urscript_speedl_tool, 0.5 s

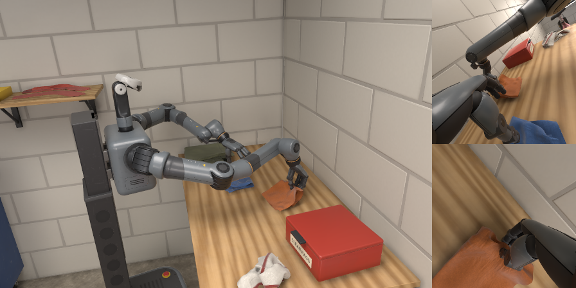R 303 787 1370, -33 93 -14, 86 36 36, 0, tips 19 49 118, 25 62 125, 6 58 125, -13 52 121. L 63 712 1499, 20 97 -17, -76 26 59, 80, tips 17 2 124, 28 -95 125, 6 -96 125, -17 -95 121. Base. Camera 844, -2 37 93, 100 6 0

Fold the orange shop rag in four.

speedl(in_tool([0.000, 0.078, 0.029, -0.13, -0.01, 0.00]), a=5) # right
rq_move(255) # right
set_thumb([0.000, 0.000, 0.000]) # right
set_index([0.000, 0.000, 0.000]) # right
set_middle([0.000, 0.000, 0.000]) # right
set_ring([0.000, 0.000, 0.000]) # right
speedl(in_tool([0.000, 0.000, 0.000, 0.00, 0.00, 0.00]), a=5) # left
rq_move(43) # left
set_thumb([0.000, 0.000, 0.000]) # left
set_index([0.000, 0.000, 0.000]) # left
set_middle([0.000, 0.000, 0.000]) # left
set_ring([0.000, 0.000, 0.000]) # left
set_base([0.000, 0.000, 0.000])
